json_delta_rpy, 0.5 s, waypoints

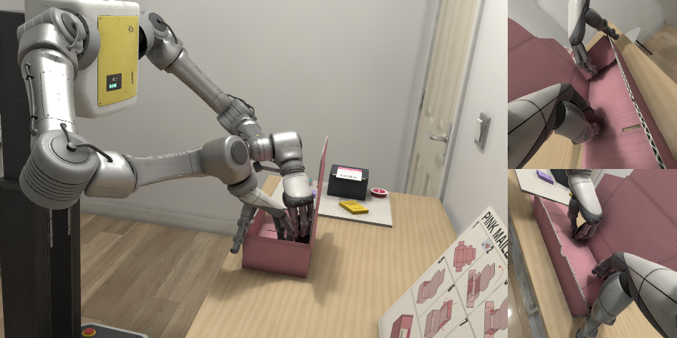R 566 -198 48, 0 -11 -99, 82 56 -7, 104, tips 9 -10 133, 25 112 135, 7 113 135, -12 112 132. L 629 -15 20, 22 -1 -98, -37 92 -10, 0, tips 18 -45 133, 24 -59 136, 7 -58 135, -11 -57 131. Base. Camera 753 -1254 559, -19 94 -30, 97 23 9

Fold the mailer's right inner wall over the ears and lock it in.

{"right": {"position": {"x": 6.3, "y": -3.7, "z": -2.4}, "rotation": {"roll": 0.8, "pitch": -0.5, "yaw": 4.9}, "grip": 0.73, "thumb": {"thumb_x": 2.3, "thumb_y": 15.0, "thumb_z": 1.0}, "index": {"index_x": -0.1, "index_y": -19.0, "index_z": 0.9}, "middle": {"middle_x": 0.0, "middle_y": -16.6, "middle_z": 0.8}, "ring": {"ring_x": 0.6, "ring_y": -15.0, "ring_z": -0.6}}, "left": {"position": {"x": -0.2, "y": 3.0, "z": -14.6}, "rotation": {"roll": 0.7, "pitch": 0.6, "yaw": 0.3}, "thumb": {"thumb_x": 2.0, "thumb_y": -21.0, "thumb_z": -9.0}, "index": {"index_x": -1.5, "index_y": 14.7, "index_z": -6.5}, "middle": {"middle_x": -1.1, "middle_y": 6.7, "middle_z": -3.4}, "ring": {"ring_x": 0.0, "ring_y": 3.0, "ring_z": -1.2}}, "base": {"forward": -0.1, "left": 0.0, "turn_left": 0.0}}
